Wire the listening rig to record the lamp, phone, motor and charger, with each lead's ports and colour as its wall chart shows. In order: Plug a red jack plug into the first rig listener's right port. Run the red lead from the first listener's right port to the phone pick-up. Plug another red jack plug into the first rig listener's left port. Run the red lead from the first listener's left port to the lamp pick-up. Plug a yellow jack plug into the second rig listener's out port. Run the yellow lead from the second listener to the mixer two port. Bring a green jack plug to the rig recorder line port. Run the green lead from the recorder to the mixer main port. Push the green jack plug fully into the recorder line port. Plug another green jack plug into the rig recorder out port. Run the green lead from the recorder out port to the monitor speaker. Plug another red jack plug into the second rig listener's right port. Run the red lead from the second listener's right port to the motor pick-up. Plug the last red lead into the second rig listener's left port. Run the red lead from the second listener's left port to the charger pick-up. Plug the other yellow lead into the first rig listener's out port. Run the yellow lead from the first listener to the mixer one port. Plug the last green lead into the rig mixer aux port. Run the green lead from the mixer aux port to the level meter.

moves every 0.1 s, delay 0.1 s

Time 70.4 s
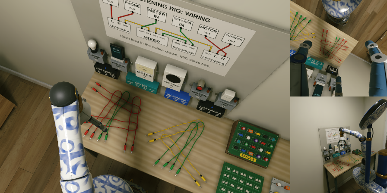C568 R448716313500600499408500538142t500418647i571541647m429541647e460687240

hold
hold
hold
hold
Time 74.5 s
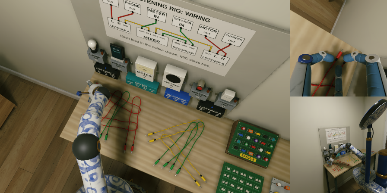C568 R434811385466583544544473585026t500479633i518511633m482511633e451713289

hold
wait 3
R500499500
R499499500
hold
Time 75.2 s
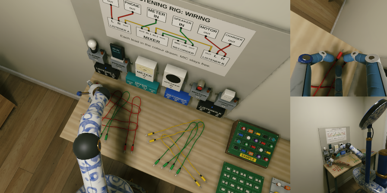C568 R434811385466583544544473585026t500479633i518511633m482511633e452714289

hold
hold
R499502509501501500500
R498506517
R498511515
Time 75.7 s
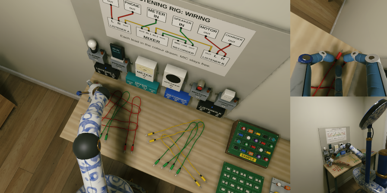C568 R433812388467583545545472585026t500479633i518511633m482511633e451716292

R499512510
R499512505
R500511502
R500506500501492500500e504506505
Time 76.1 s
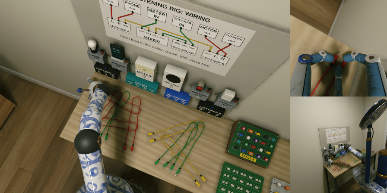C568 R433817391467583545545472585026t500479633i518511633m482511633e451720295

R500502499500483500500
R500500500500480500500
R500500500500481500500
R500500499500488500500
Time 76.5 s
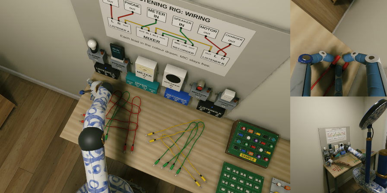C568 R432819391459583538527472592026t500479633i518511633m482511633e454724298

hold
R500499500
hold
hold
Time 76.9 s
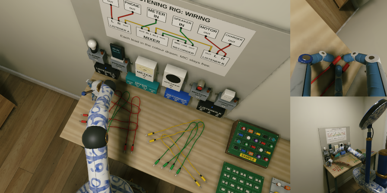C568 R432819391455583533517472594026t500479633i518511633m482511633e456726299

hold
hold
R500503500500497500500t500502500i497498500m503498500
R499506500500495500500t500508500i496497500m505497500
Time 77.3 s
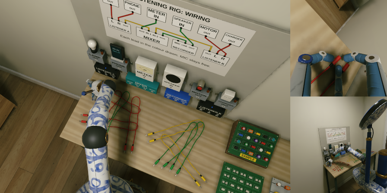C568 R432819391455583533517472594026t500479633i518511633m482511633e456726299

Rt500510500i496497500
R500501499500499500500t500504500i495497500m505497500
Rt500503500i495498500m505497500
R500500500t500500499i499500499m501499499
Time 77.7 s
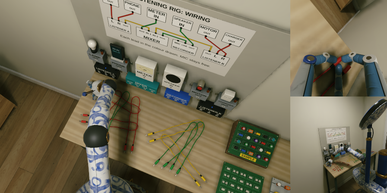C568 R432820391453583531513472595014t500487633i514508633m486508633e457728301

Rt500505497i495497496m505497496
Rt500508494i491495492m510494491
Rt500507496i493496495m508495494
Rt500506497i497498499
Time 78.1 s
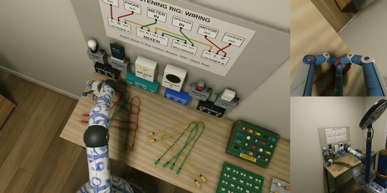C568 R432820391453583531513472595008t500488632i508505629m489508632e457728301

Rt500507496i498499500m507493494
Rt500507495i497498499m509492493
R500498500
R500492500i498499500
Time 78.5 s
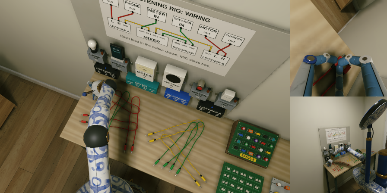C568 R432820391453583531513472595005t500488633i506503627m489509632e457728301

R500487499501500501500m508493493
R501486499t500506495i500500501
R501485499501500501500t500506496i501500502m507493494
R502484499501500502500m506493494
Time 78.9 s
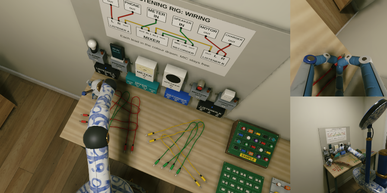C568 R432816391453582532513471595005t500488633i505503627m490509633e457725299

R503481498502501502500
R503478496503501503500t500505496i501501502
R503476496503501503500i502501502m505494495
R504474495503501504500
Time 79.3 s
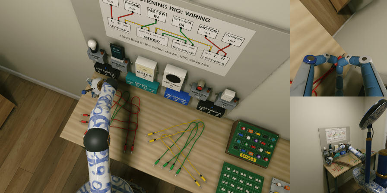C568 R433807390450579535515468594005t500488633i505503627m490509633e459720295

R505471494504501505500
R506466493506502506500m505493495
R507463491507502507500i500500501m506493494
R509459489508502509500t500506496e511477475
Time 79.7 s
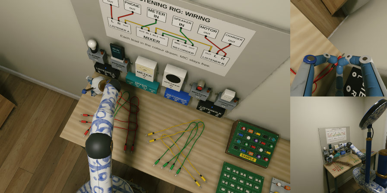C568 R435794388446573542520463591006t500488633i506504627m490509633e463712289

R510454489509503510500t500507495i498499500m507492493
R511448488511504512500m508491492
R512444486513504514500t500508494i497498499m509491491
R512441485515505515500
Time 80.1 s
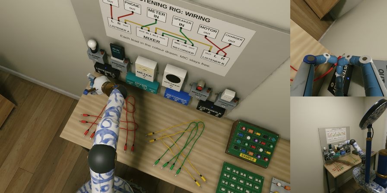C568 R439774383439557555531454583005t500488633i506503627m490509633e468701276

R512440485515505516500
R512440485515505516500i499499501m509491492
R512440486516505517500
R511439486516505517500i500500501m508492492
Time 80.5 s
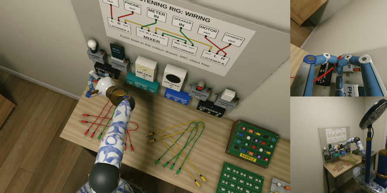C568 R444747377434529570549446568004t500488633i505503626m490509633e471693261

R511440486516504516500t500507495i500500502
R511440486515504515500i501500502m507492493
R512440487514504515500
R511440487513504514500
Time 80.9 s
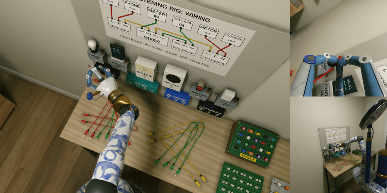C568 R449719371437496578567445551005t500488633i505503627m490509633e470689249

R512440487512504513500
R511441487511504511500t500506495
R510444488509503509500
R509450489506502506500
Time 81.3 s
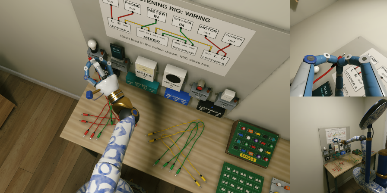C568 R455691365446471579579451537005t500488633i505503627m490509633e467687240

R509454490504501504500
R508459491
R507464492
R506468492t500507495m507491492
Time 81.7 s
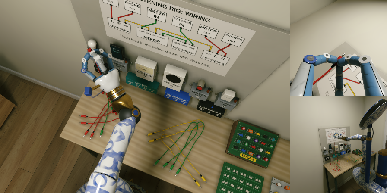C568 R459671360449463577583454533005t500488633i505503627m490509633e465686235

R505471493
R505474495
R505477495
R504480495
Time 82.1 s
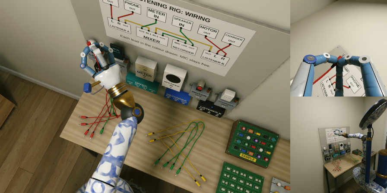C568 R461658358449463577583454532005t500488633i505503627m490508633e464686233

R503483496
R503485497
R503486497
R503488497
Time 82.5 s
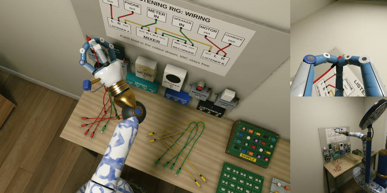C568 R463650356449463577583454532005t500488633i505503627m490508633e464686233

R503488497
R502489498
R502491498
R501495499
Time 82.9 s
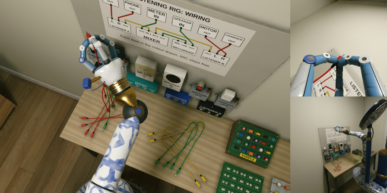C568 R464645355449463577583454532005t500488633i505503627m490508633e465686233

hold
Ri502500503
hold
hold
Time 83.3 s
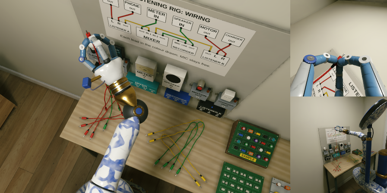C568 R464643354449462577583454532005t500488633i505503627m490508633e465686233

hold
hold
hold
hold
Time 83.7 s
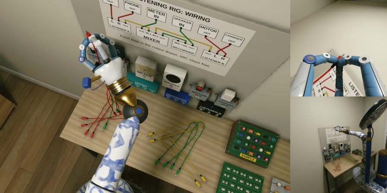C568 R464643354449462577583454532005t500488633i505503627m490508633e465686233

hold
hold
hold
hold
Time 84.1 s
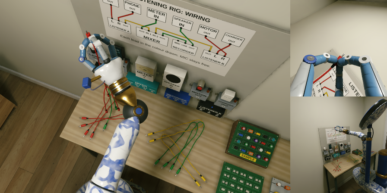C568 R464643354449462577583454532005t500488633i505503627m490508633e465686233

hold
hold
hold
hold
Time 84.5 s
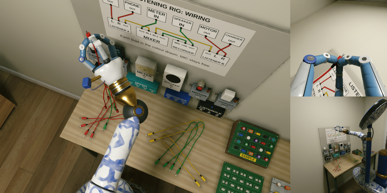C568 R464643354449462577583454532005t500488633i505503627m490508633e465686233

hold
hold
Ri503501504m507490492
hold
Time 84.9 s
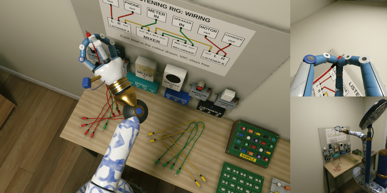C568 R464643354449462577583454532005t500488633i505503627m490508633e465686233

hold
hold
Ri501500502
hold
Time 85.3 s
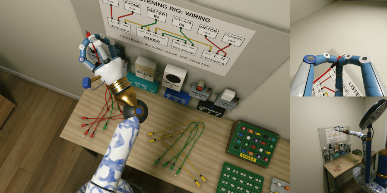C568 R464643354449462577583454532006t500488633i506503628m489508633e465686233

hold
hold
hold
hold
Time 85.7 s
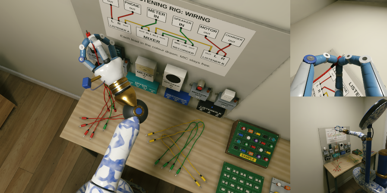C568 R464643354449462577583454532006t500488633i506503628m489508633e465686233

hold
hold
hold
Ri499500501
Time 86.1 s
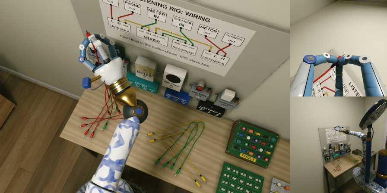C568 R464643354449462577583454532006t500488633i506503628m489508633e465686233

hold
hold
hold
hold
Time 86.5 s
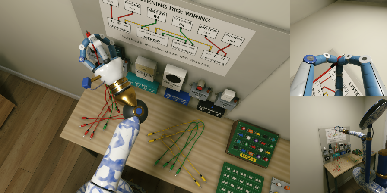C568 R464643354449462577583454532006t500488633i506503628m489508633e465686233

hold
hold
hold
Ri500500501m508492492
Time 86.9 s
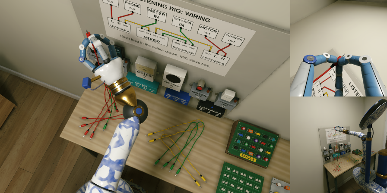C568 R464643354449462577583454532006t500487633i506503628m489508633e465686233

hold
hold
hold
hold
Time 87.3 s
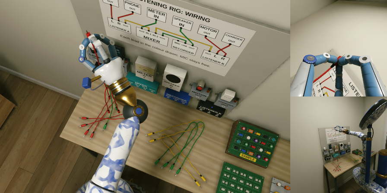C568 R464643354449462577583454532006t500488633i506503628m489508633e465686233

hold
hold
hold
hold
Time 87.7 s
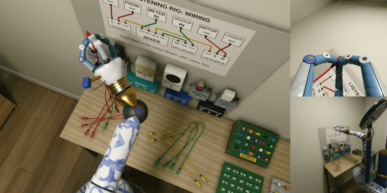C568 R464643354449462577583454532006t500488633i506503628m489508633e465686233

Ri499499500
hold
hold
hold
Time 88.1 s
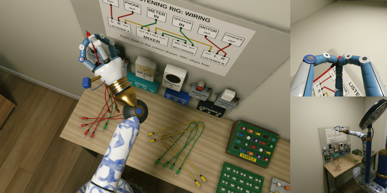C568 R464643354449462577583454532006t500487633i506503628m489508633e465686233

hold
hold
hold
hold
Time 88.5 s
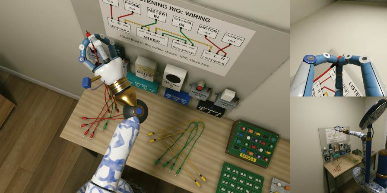C568 R464643354449462577583454532006t500487633i506503628m489508633e465686233

hold
hold
hold
hold
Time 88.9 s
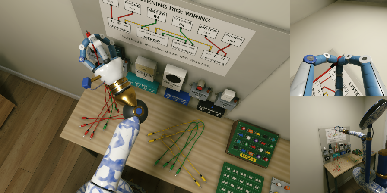C568 R464643354449462577583454532006t500487633i506503628m489508633e465686233

hold
Rm508493492
hold
hold
